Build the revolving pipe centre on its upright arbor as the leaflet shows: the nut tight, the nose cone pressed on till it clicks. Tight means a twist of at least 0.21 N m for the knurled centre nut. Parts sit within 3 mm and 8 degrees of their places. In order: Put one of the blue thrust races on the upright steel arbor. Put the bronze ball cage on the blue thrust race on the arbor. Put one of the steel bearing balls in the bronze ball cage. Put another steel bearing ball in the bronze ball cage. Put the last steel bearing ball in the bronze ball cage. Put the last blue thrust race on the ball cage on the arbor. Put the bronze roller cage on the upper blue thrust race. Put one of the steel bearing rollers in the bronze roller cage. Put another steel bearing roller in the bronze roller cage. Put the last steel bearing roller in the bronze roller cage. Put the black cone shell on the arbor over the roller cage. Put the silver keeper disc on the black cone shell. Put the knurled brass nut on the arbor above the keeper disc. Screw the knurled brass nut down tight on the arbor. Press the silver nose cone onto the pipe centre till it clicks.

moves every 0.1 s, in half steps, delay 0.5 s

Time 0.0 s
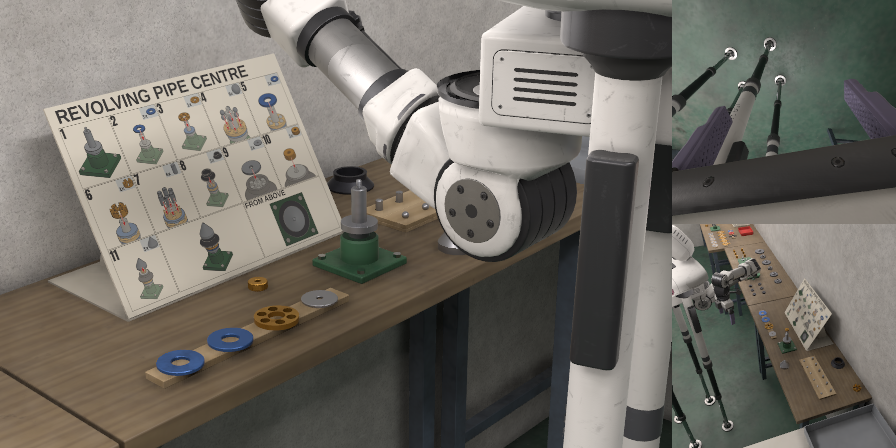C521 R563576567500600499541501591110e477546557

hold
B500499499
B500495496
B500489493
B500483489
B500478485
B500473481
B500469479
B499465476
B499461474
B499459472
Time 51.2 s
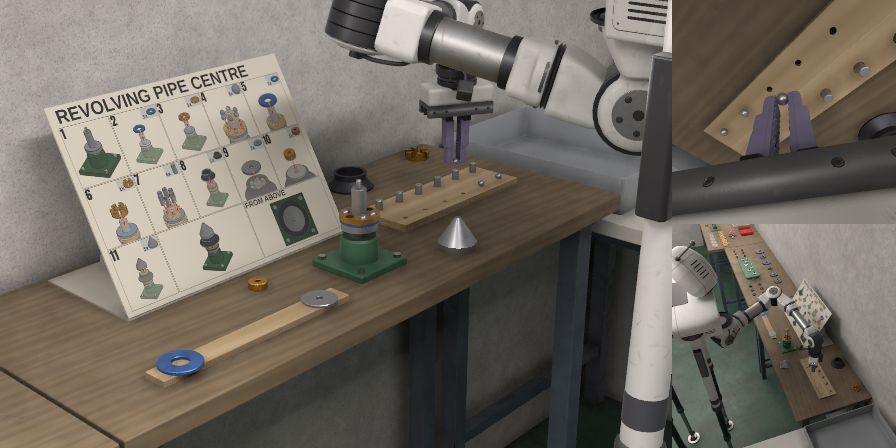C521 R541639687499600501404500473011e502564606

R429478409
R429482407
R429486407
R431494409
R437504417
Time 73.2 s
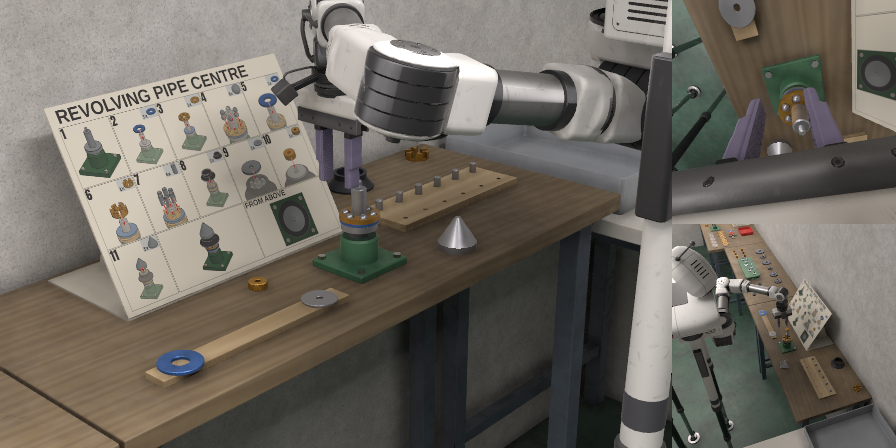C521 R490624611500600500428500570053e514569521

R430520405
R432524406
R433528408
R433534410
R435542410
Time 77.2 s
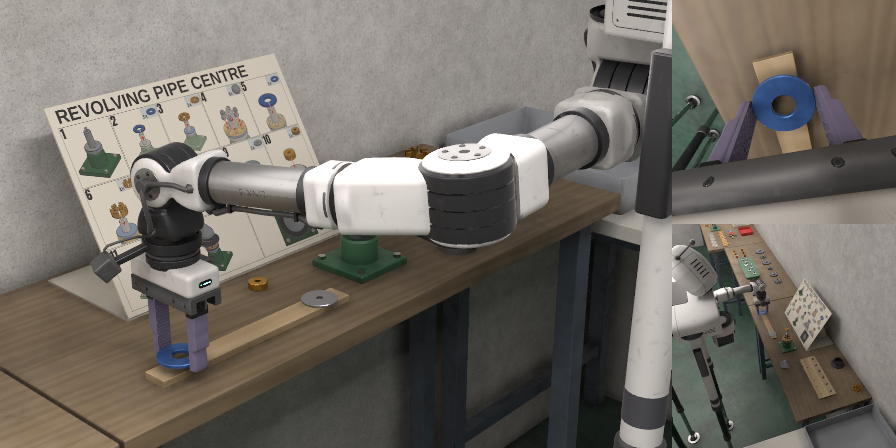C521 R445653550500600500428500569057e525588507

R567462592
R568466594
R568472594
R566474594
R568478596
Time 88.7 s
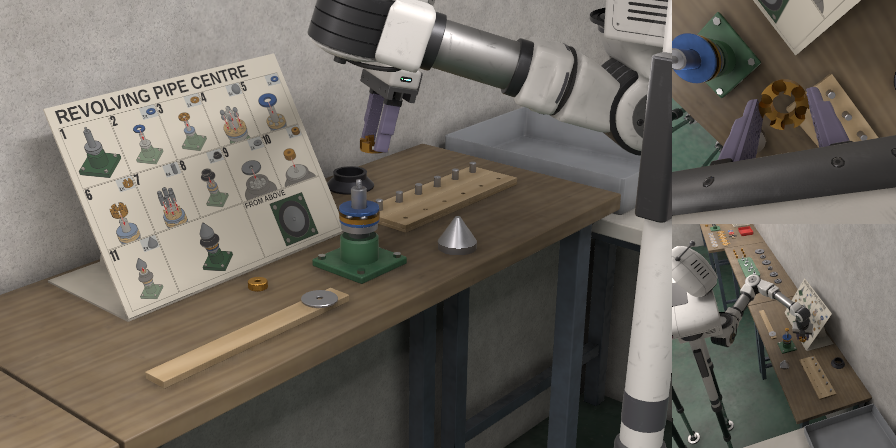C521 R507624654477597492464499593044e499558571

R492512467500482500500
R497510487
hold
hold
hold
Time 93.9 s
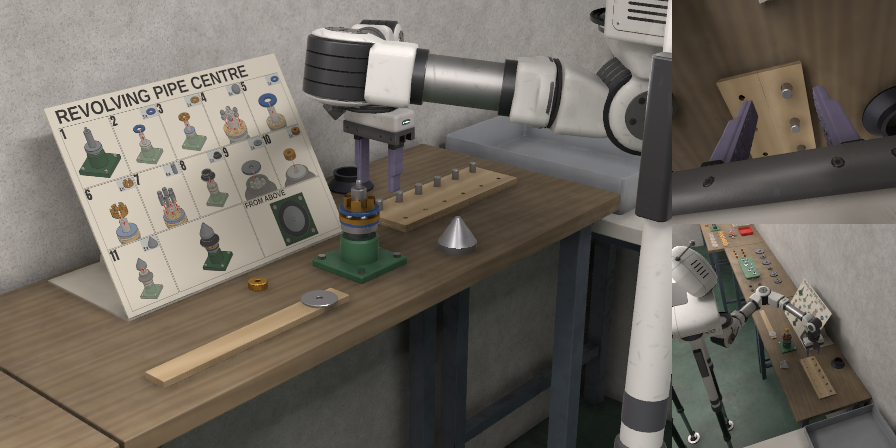C521 R510647674500600500428500569055e495577585

hold
R500502500
hold
hold
R500500500500500500484
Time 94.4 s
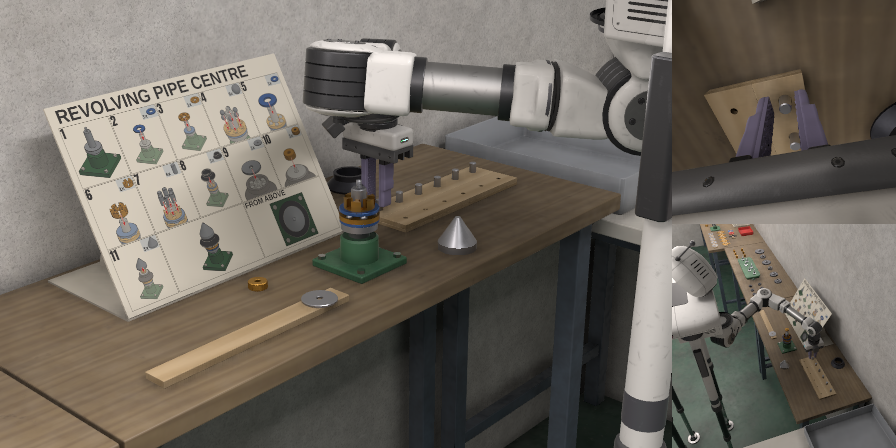C521 R509654674500600500428500569022e495580586

hold
hold
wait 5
R500494500
R499470498
R498440493
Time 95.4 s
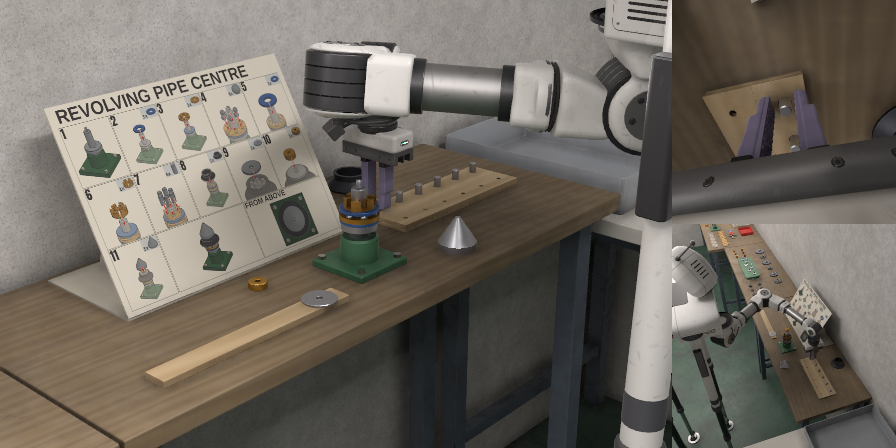C521 R509655674500600500428500569011e495581586

R495414478
R490402458e502454451
R483406438e504460431
R480420420
R477434407
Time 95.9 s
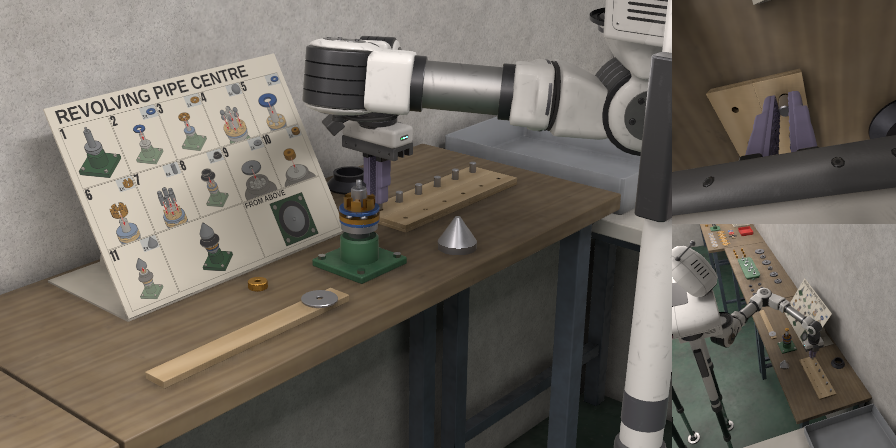C521 R509651674500600500428500569011e495579585

R477446399
R476456393
R474468388
R474480388
R475494392
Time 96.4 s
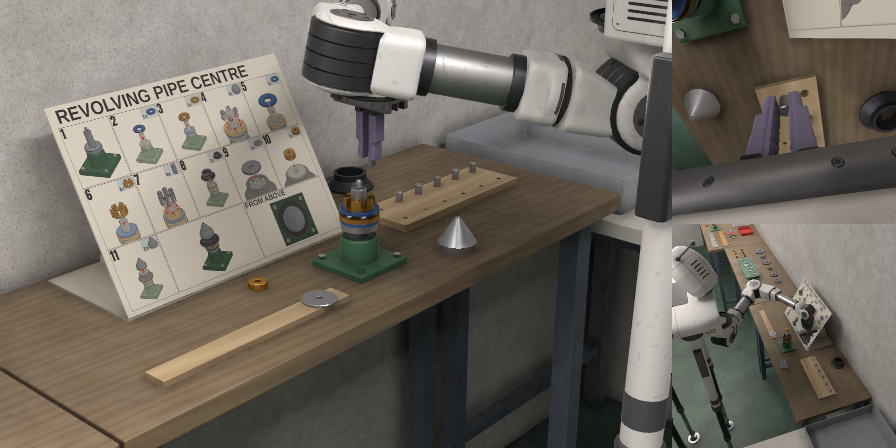C521 R505627657499600501428499569011e497567566

R482514419
R490532452
R494528482
R497516495
hold
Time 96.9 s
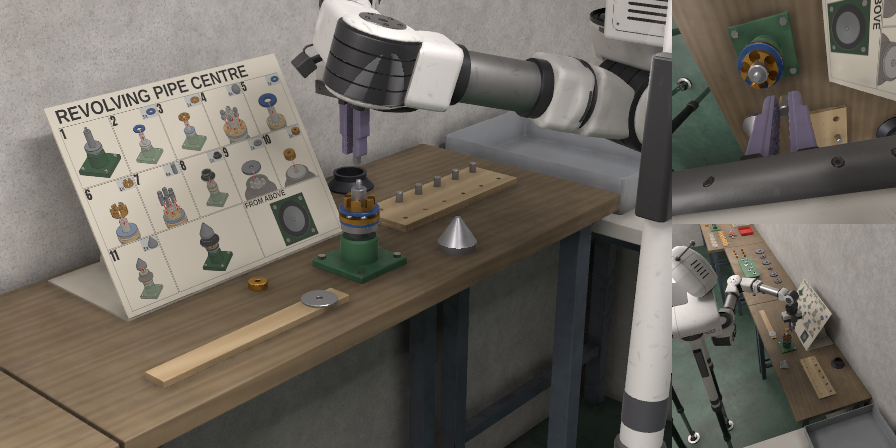C521 R499620629500600501428499569011e505565538

hold
hold
R500506500
R500514500
R502520501
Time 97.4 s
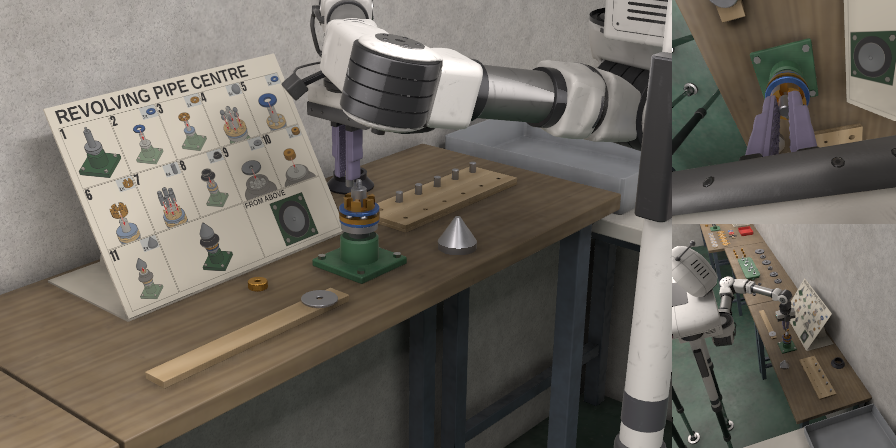C521 R497625623500600500428500569011e507568532

R501522502
R501518502
R499514502
R500516500
R502520501
R502514501
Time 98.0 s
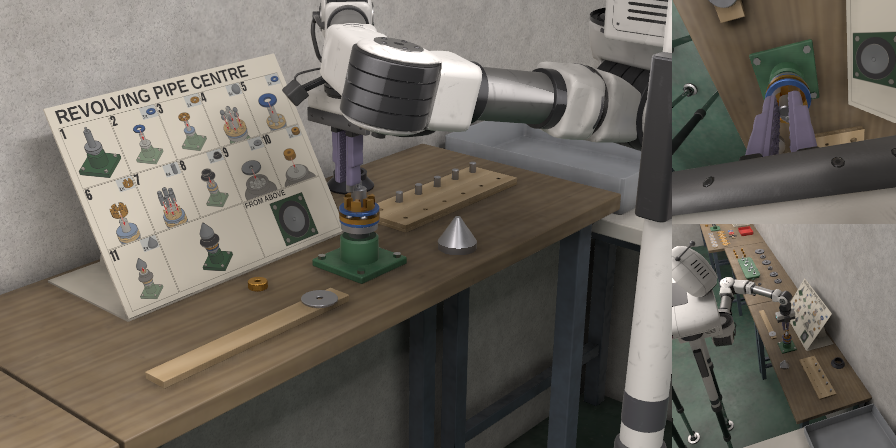C521 R497627623500600500428500569011e507569532

hold
hold
R500502500500500500514
R500502500500500500507
hold
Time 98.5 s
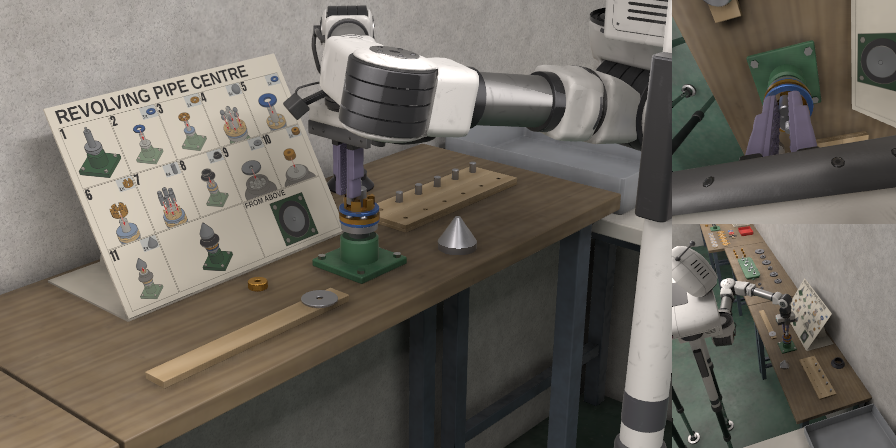C521 R497632623500600500428500569011e506571532

hold
hold
hold
R499494502
R501470504
R505448514500496500500
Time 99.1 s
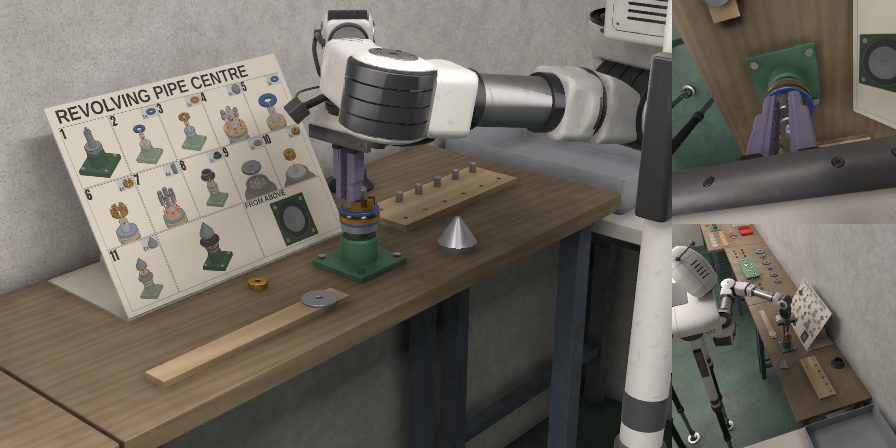C521 R497633623500600500428500569016e506572532

R516454548500488500500
R529476586500480500500
R538496609500478500500
R539506612501476498500
R540512610500476500500
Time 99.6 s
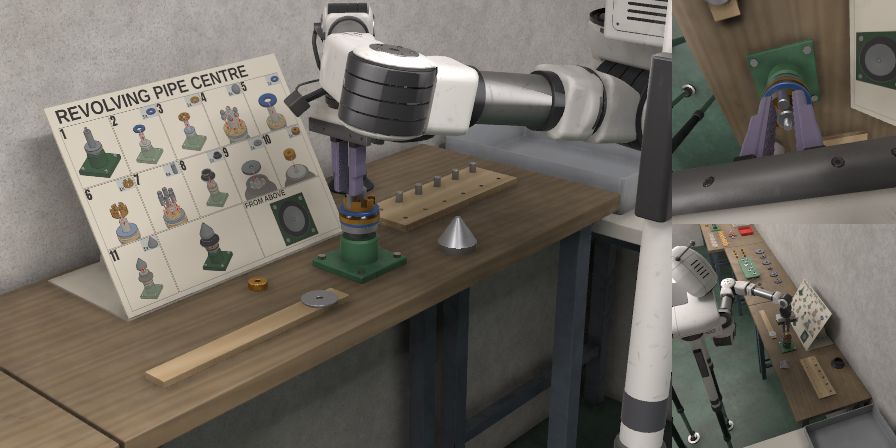C521 R498627624500600500427500569018e506569533

R540516610500476500500
R539524612502476501500
R538532609502476501500
R537540603502476501500
R534550598502478501500
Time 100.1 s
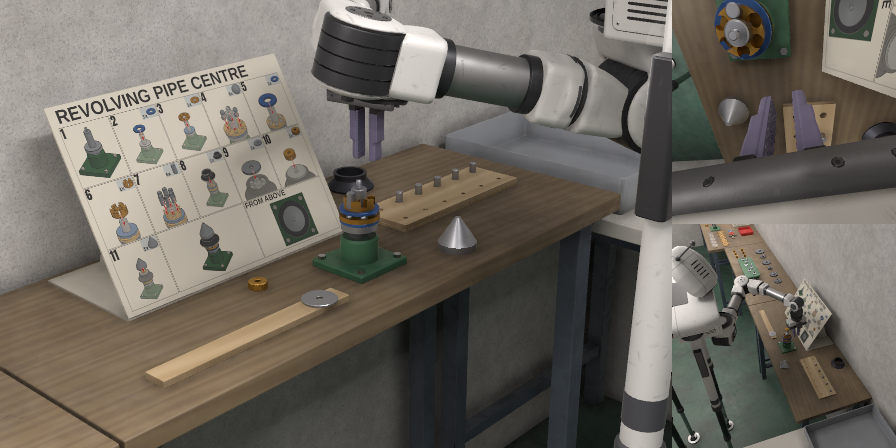C521 R507625649500600499415501553018e498564559

R527564577502478501500
R519570555500482500500
R509556527500488500500
R503534511502494501500
R500514500
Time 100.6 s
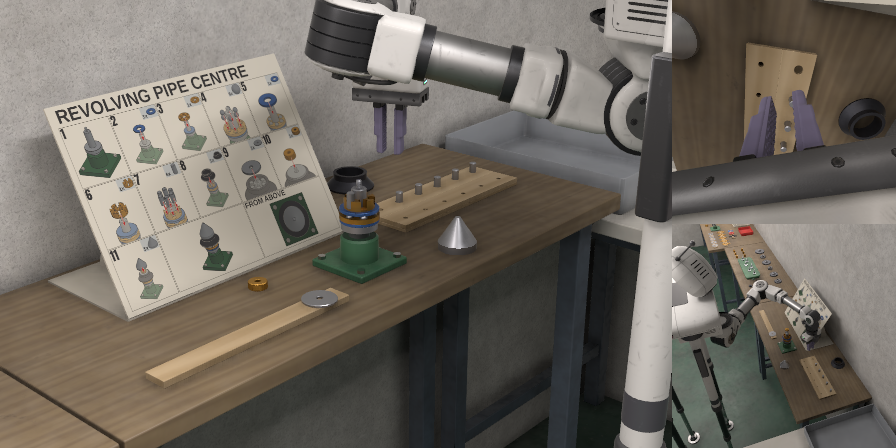C521 R516632674500600500407500536018e497566583

hold
hold
hold
hold
R499516504500500500504
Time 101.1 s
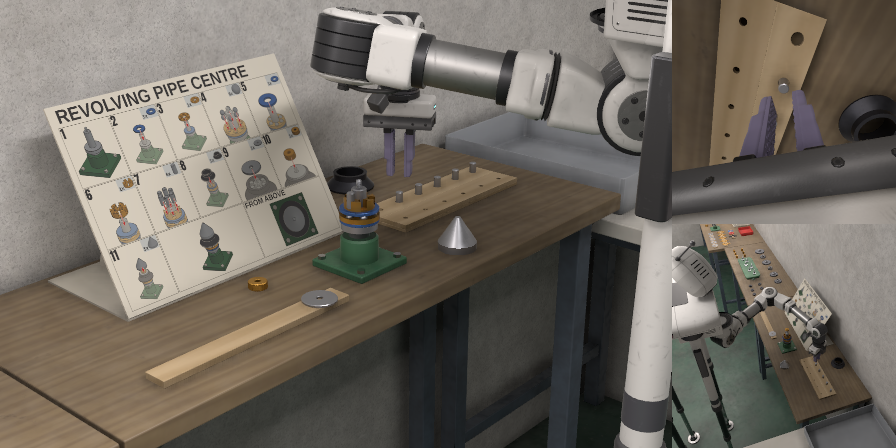C521 R519646684500600500403500524018e498573597

R500532506
R503540505
R501538502
R500526500
R500514500
hold
R500502500
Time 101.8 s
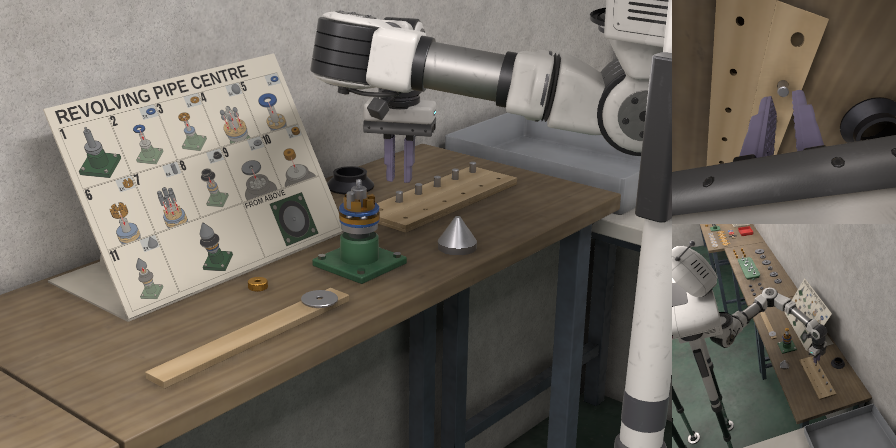C521 R519650685500600500403500524022e498576598

hold
hold
R500500500500500500485
hold
hold
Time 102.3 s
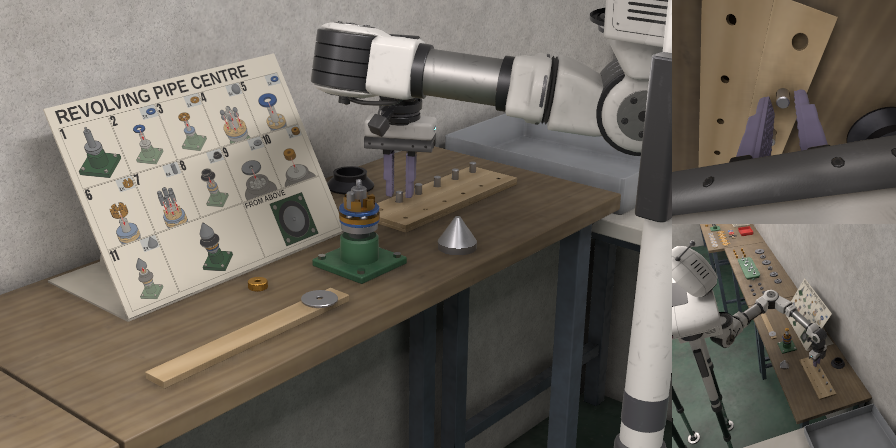C521 R519655685500600500403500524022e498577599

hold
hold
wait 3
R501484498500498500500
R499456498500494500500
R493426486500488500500
